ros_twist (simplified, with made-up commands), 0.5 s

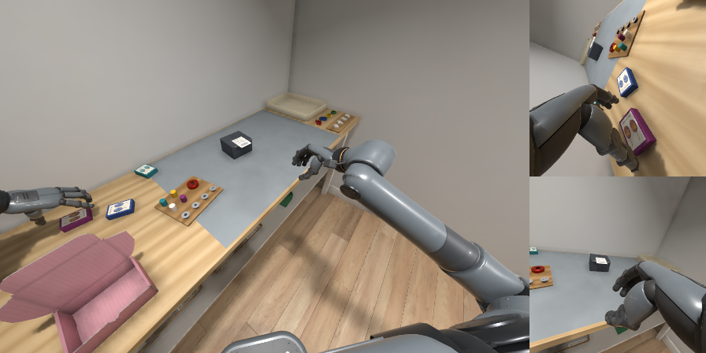R 539 -203 163, 24 42 -87, 96 0 27, 39, tips 17 19 124, 26 75 125, 6 74 125, -15 75 121. L 578 559 63, 33 19 -92, -51 86 0, 96, tips 17 13 122, 29 -106 123, 6 -107 125, -18 -107 121. Base. Head -10 43. Camera 132 -14 536, 72 -13 -68, -17 -98 0

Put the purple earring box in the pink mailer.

right_twist: {linear: {x: 0.000, y: 0.000, z: 0.000}, angular: {x: 0.00, y: 0.00, z: 0.00}}
right_gripper: {position: 0.040}
right_thumb: {thumb_x: 0.000, thumb_y: 0.000, thumb_z: 0.000}
right_index: {index_x: 0.000, index_y: 0.000, index_z: 0.000}
right_middle: {middle_x: 0.000, middle_y: 0.000, middle_z: 0.000}
right_ring: {ring_x: 0.000, ring_y: 0.000, ring_z: 0.000}
left_twist: {linear: {x: 0.008, y: 0.003, z: -0.027}, angular: {x: 0.00, y: 0.00, z: 0.00}}
left_gripper: {position: 0.093}
left_thumb: {thumb_x: 0.000, thumb_y: -0.018, thumb_z: 0.006}
left_index: {index_x: 0.000, index_y: 0.010, index_z: 0.004}
left_middle: {middle_x: 0.000, middle_y: 0.006, middle_z: 0.002}
left_ring: {ring_x: 0.000, ring_y: 0.006, ring_z: 0.000}
cmd_vel: {linear: {x: 0.000, y: 0.000}, angular: {z: 0.000}}
head: {pan: 0.00, tilt: 0.00}
